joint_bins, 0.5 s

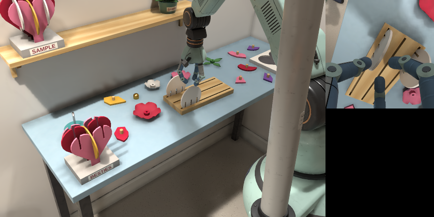R joints 13 34 99 3 40 -10, 490 -121 899, 0 0 -100, 100 -9 0, 30, tips 0 -23 146, 20 12 146, -20 12 146. Torso joints 286. Base. Camera -262 655 1545, 62 -52 -59, -64 -77 1

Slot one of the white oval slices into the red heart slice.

128 132 128 128 124 127 51 128 129 128 127 127 128 130 127 128 128 128 128 128
